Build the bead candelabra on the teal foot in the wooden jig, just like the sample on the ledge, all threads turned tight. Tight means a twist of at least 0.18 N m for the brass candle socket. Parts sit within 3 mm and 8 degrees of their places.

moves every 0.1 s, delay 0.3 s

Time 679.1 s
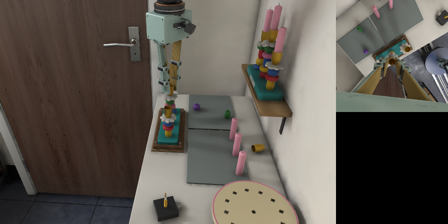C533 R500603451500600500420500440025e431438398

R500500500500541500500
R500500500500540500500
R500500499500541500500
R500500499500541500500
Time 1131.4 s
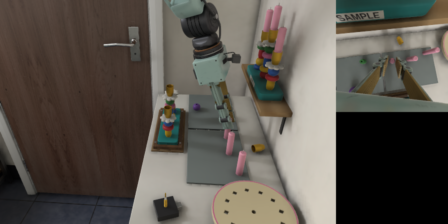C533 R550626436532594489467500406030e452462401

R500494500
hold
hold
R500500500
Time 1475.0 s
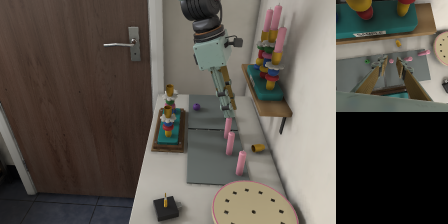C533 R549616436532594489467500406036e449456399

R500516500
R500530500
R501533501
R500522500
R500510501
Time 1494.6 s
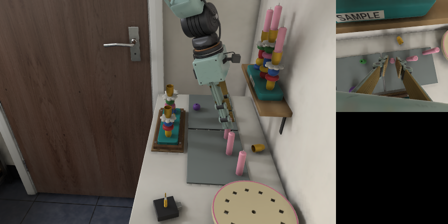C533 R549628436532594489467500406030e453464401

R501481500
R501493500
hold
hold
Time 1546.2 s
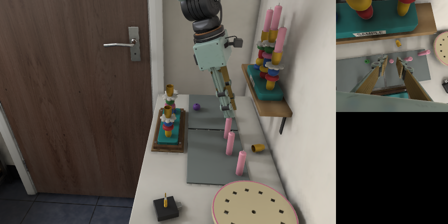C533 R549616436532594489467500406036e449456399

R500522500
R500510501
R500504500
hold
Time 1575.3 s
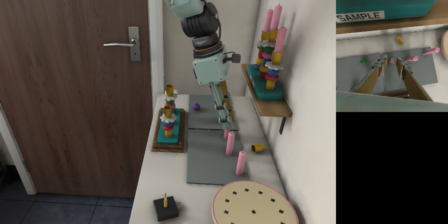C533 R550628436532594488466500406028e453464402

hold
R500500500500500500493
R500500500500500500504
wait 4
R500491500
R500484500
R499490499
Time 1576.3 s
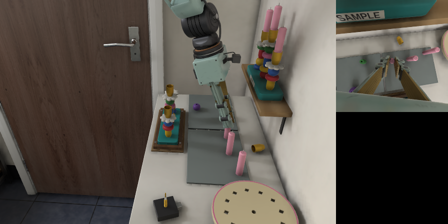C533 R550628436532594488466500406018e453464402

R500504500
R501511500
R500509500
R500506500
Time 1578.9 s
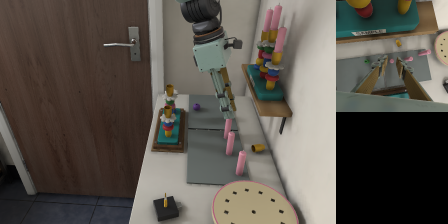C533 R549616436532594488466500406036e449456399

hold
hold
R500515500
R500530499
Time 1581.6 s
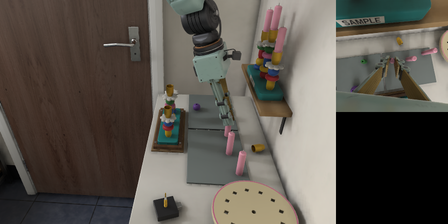C533 R549624436532594489467500406018e451461400

hold
R500503500
hold
hold
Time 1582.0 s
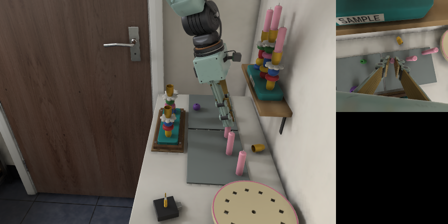C533 R549628436532594488467500406018e453464401

R500500500500500500511
hold
hold
hold
hold
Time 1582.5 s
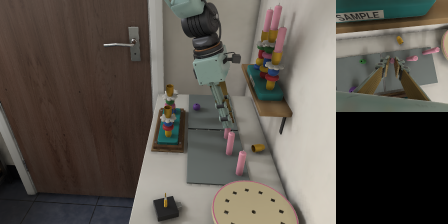C533 R549628436532594489467500406018e453464401

hold
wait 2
R500483500
R500467500500500500506
R499466500
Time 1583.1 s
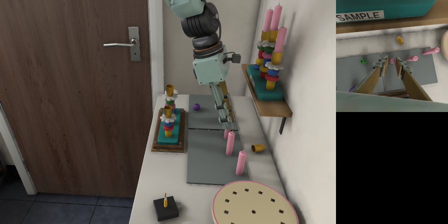C533 R549628436532594489467500406030e453464401

R500481500
R501494500
hold
hold
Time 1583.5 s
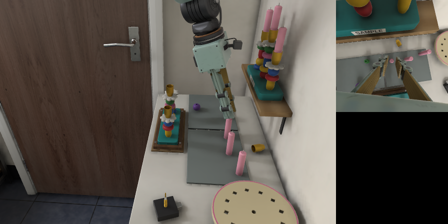C533 R549616436532594489467500406036e449457399

R500500500
hold
hold
hold
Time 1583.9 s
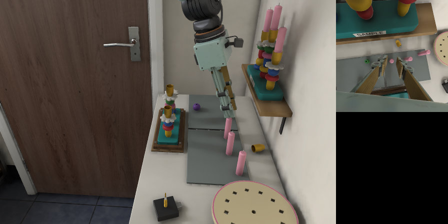C533 R549616436532594489467500406036e449457399

R500516500
R500530500
R501533500
R500522499
R500510500
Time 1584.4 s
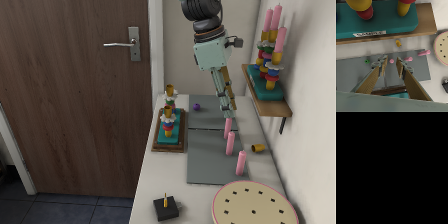C533 R549622436532594488467500406036e451460400

hold
R499500500
R499500500500500500478
hold
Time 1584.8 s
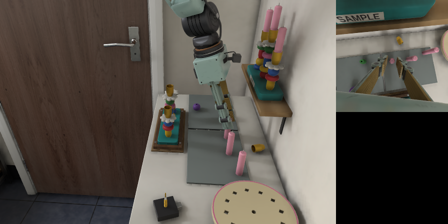C533 R550628436532594488467500406036e453464401

hold
hold
hold
hold
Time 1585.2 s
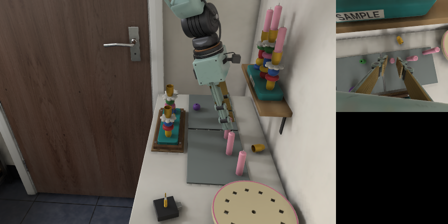C533 R549628436532594488467500406027e453464401

hold
R500500500500500500493
R500500500500500500504
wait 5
R500491500
R500484500
R500490500
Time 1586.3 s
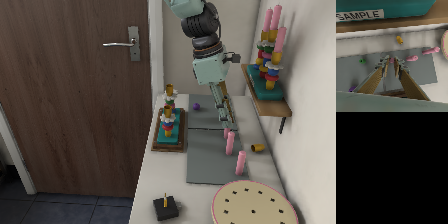C533 R549628436532594488467500406018e453464401

R500504500
R500512500
R500510501
hold
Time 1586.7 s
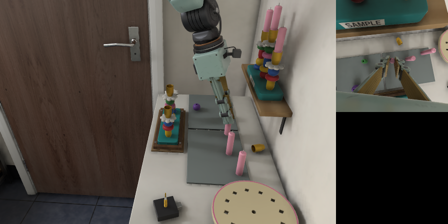C533 R549625436532594488467500406018e452462401

R500502500
hold
hold
R500501500500500500511
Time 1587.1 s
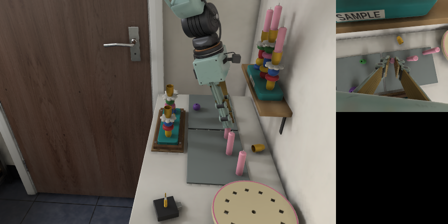C533 R549628436532594488467500406018e453464401

hold
hold
hold
hold
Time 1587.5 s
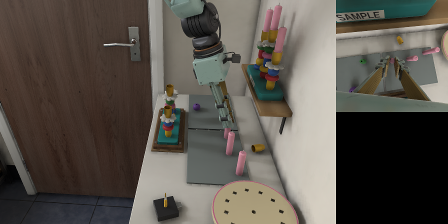C533 R549628436532594488467500406028e453464401

hold
hold
R500483500
R500467500500500500506
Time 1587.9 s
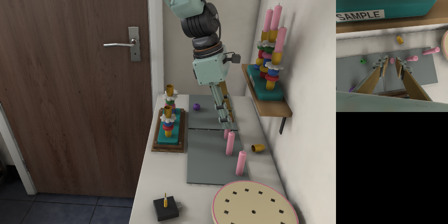C533 R549628436532594488467500406030e453464401

R500466499
R501480500
R500493500
R500497500500500500500
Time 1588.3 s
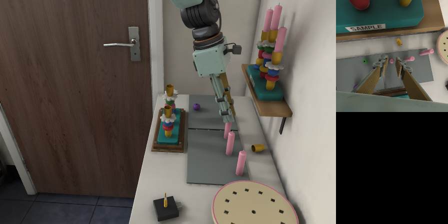C533 R549617436532594489467500406034e449457399

hold
hold
hold
hold
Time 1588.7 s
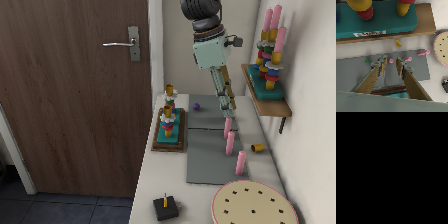C533 R549616436532594489467500406036e449456399

hold
R500515500
R500530500
R501533500
R500522500
R500509501
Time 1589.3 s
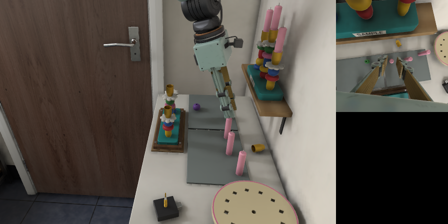C533 R549620436532594489467500406036e451460400

hold
hold
R500500499500500500478
hold
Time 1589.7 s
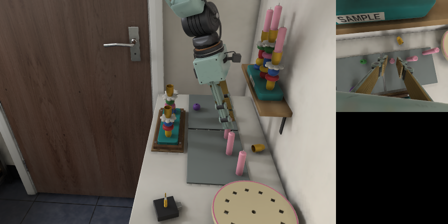C533 R550628436532594489467500406036e453464401

hold
hold
hold
hold
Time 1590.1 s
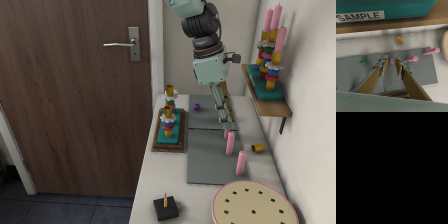C533 R550628436532594489467500406019e453464401

R500500500500500500493
R500500501500500500504
hold
hold
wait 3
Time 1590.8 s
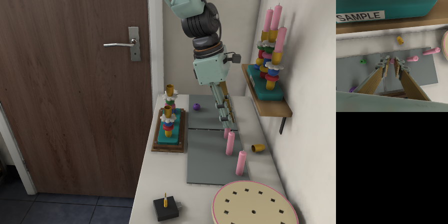C533 R550628436532594489467500406018e453464401

R500491499
R500484499
R499490500
R500504500
R501512500
R500510500
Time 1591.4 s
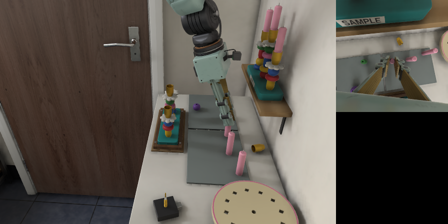C533 R549624436532594489467500406018e452461400

R500506500
hold
hold
hold
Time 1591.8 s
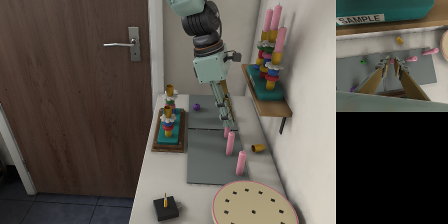C533 R550628436532594488467500406018e453464401

R500500500500500500511
hold
hold
hold
hold
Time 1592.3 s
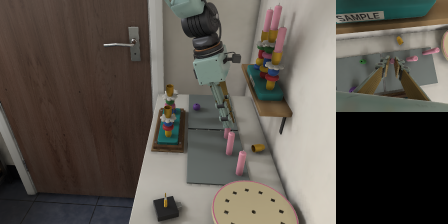C533 R550628436532594489467500406018e453464401

hold
hold
hold
R500483500
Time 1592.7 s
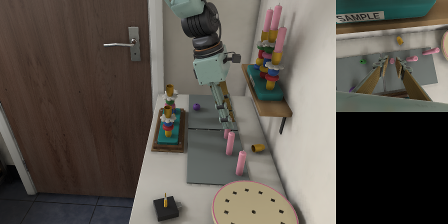C533 R550628436532594489467500406030e453464401

R499468500500500500506
R499467500
R500481500
R500493500
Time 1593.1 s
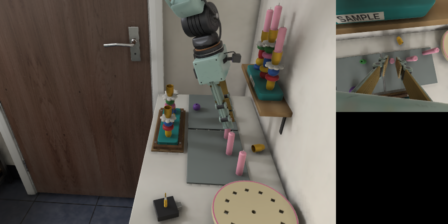C533 R550623436532594489467500406030e450459400

hold
hold
hold
hold
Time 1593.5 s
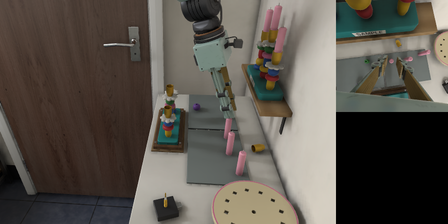C533 R549616436532594489467500406036e449456399

hold
R500516500
R500530500
R501533500
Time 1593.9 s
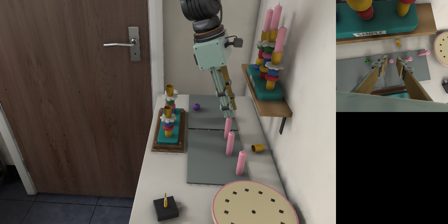C533 R549616436532594489467500406036e449456399

R500522500
R500510501
hold
hold
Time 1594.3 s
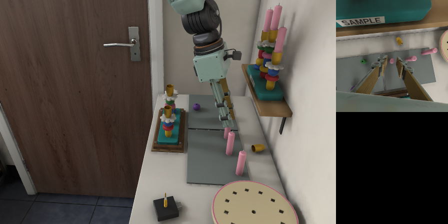C533 R550627436532594488467500406036e453463401

R500499499500500500478
hold
R500500500
hold
